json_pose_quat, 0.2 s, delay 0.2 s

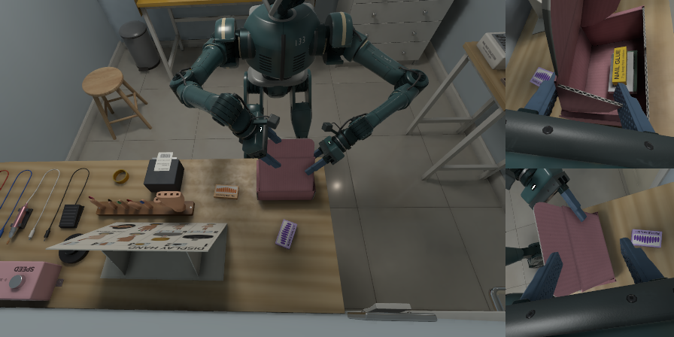R 570 -41 287, 4 58 -82, 100 -6 0, 74. L 528 75 127, 34 -77 -54, -83 2 -56, 65. Base. Camera 968 -73 892, -49 -5 -87, -1 100 -5
{"right": {"position": [0.570, -0.041, 0.287], "rotation": [0.207, -0.694, -0.652, -0.222], "gripper": 0.074}, "left": {"position": [0.528, 0.075, 0.127], "rotation": [0.101, 0.518, -0.707, 0.470], "gripper": 0.065}, "base": [0.000, 0.000, 0.000]}

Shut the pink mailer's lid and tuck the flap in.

{"right": {"position": [0.570, -0.023, 0.287], "rotation": [0.213, -0.676, -0.672, -0.215]}, "left": {"rotation": [0.099, 0.517, -0.710, 0.467], "gripper": 0.060}}
